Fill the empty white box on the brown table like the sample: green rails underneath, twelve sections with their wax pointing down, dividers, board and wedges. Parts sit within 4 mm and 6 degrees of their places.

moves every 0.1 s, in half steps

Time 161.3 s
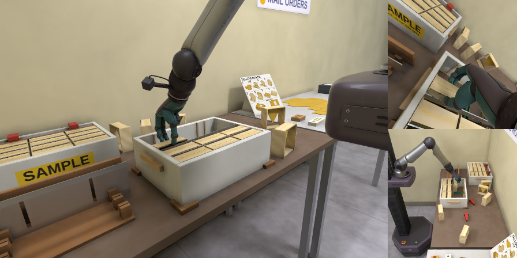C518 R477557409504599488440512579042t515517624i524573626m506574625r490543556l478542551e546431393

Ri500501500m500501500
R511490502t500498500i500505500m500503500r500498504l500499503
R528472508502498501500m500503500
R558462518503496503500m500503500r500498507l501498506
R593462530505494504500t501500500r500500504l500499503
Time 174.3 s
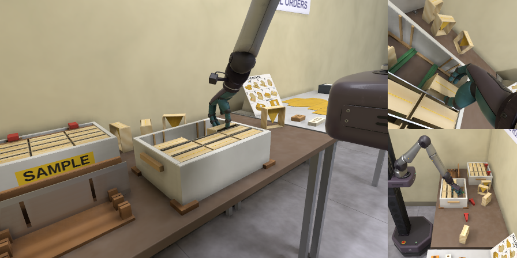C518 R521557443511599494440511579043t515517625i525574626m506575626r490543555l478541551e560424395

hold
Rl500499501
hold
R498498499
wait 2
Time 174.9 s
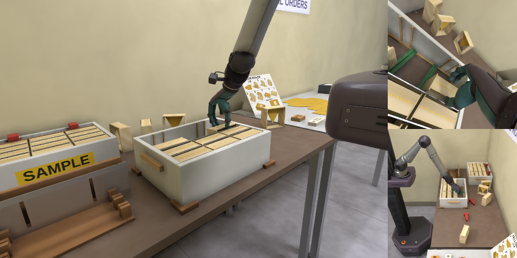C518 R521557443511599494440511579044t515517625i524576626m506575626r490542557l478541552e560424395

hold
hold
R516482512500502500500t500498500i500502500m500502500r500500503l500500503
R532466530502506501500t500499500r500499504l501499503
R558460558502510504500i499501500r500499503
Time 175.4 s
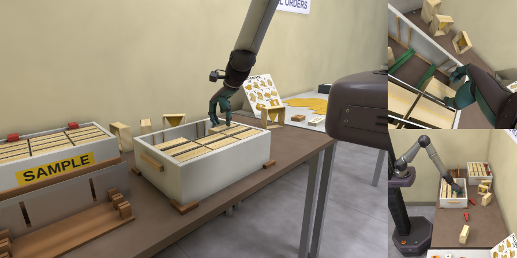C518 R523554445511599494441511580046t515516625i524578626m506577626r490542559l478540554e561422394

R580468579503512505500r500497504l501498503
R595478598503514505500r500498504l501499503
R603484607506516505500
R607490608506518505500r500500502l500500502
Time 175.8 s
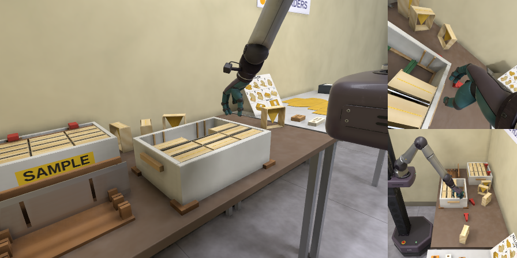C518 R537550461507600496448508585047t515516625i524578626m506577626r490539564l479539557e574423399

R609496610506520505500r500500502
R609498610506520508500
R607498608506518508500r500501501l500501501
R609498610508518507500r500501501
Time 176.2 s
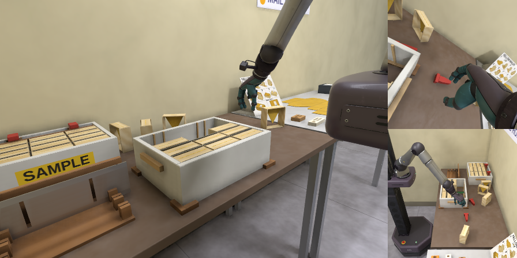C518 R556550480503600498457503590047t515516625i523578626m506577626r490540565l478539559e588428405

R607498608506518505500
R607500608506518505500
R606500610506516505500
R606504610505514504500e535570536
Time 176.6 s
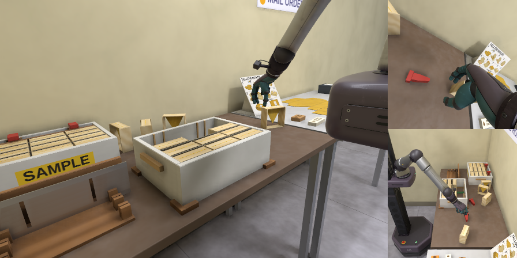C518 R574550499500600501467499594047t515516625i523578626m506577626r490540566l478539559e598437411

R603506607505510504500e527578536
R597514599e524590537
R587522589e525600535
R567532566e521594528
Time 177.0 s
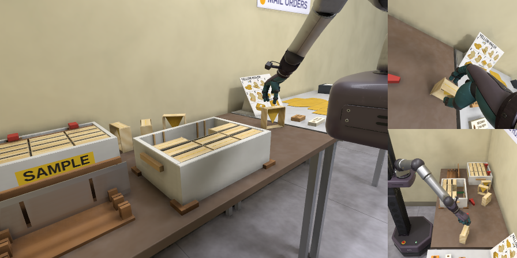C518 R591552517498600502471497596047t515516625i523578626m506577626r490540566l478539559e603452417

R543534542e513576522
R521526521e506548511
Re503522503
hold
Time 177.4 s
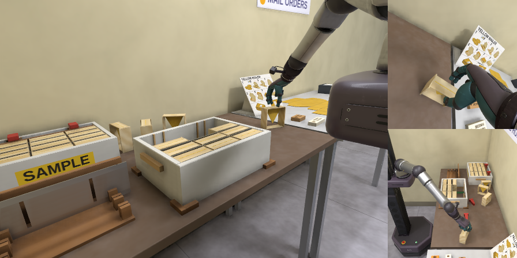C518 R597557523498600503471497596047t515516625i523578626m506577626r490540566l478539559e604462420

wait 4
R497496497
hold
hold
hold
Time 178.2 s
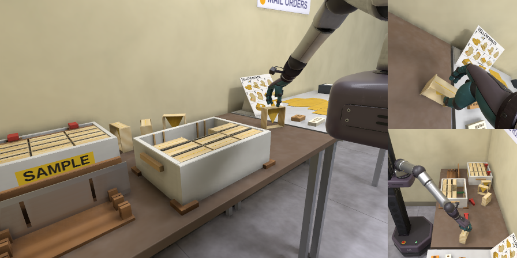C518 R596557523498600503471497596047t515516625i523578626m506577626r490540566l478539559e604462420

R500512497500502497500
R500524497
R500524497
hold
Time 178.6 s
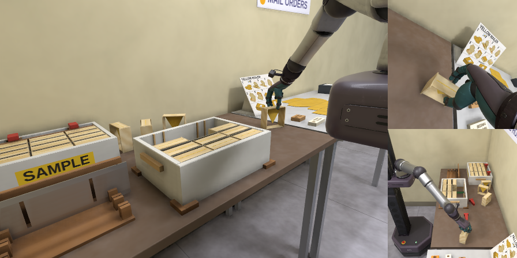C518 R597561523500600503472497596047t515516625i523578626m506577626r490540566l478539559e604464420

hold
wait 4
Rt500506500i500494500m500494500
hold
Ri500494500m500494500
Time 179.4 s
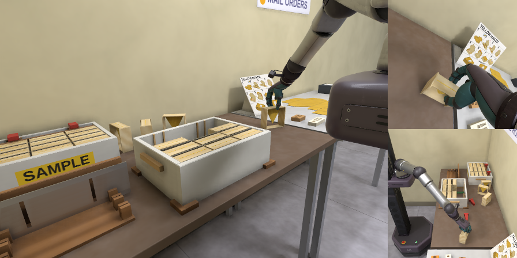C518 R597561523500600503472497596038t515520625i523573626m506573626r490540566l478539559e604465420

Rt500505500i500494500m500494500
Rt500501499i500498499m500499499
Rt500506499i500498499m500498499r500500499
Rt501511498i500496499m500497498r500500497l501500497
Rt501513497i499495499m500495498
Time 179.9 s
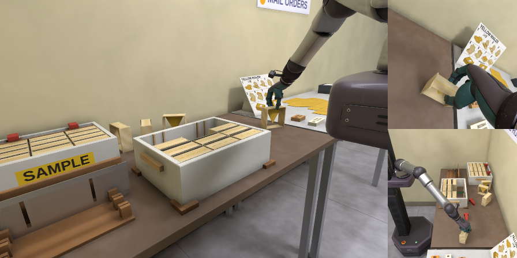C518 R597561523500600503472497596035t515521624i524571625m506571625r490540565l478539559e604465420

Ri499494499r500500497
Rt501512498m500494499r500500497l501500498
Ri500493499l501501498
Rr500500497l500500498
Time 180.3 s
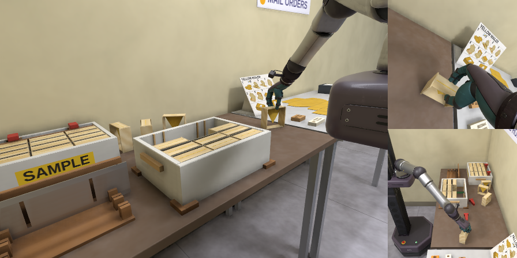C518 R597561523500600503472497596034t515522624i524571625m506571625r490540561l479540555e604465420

Rr500500497l500500498
hold
R500492497r500501497l500501498
R500468497
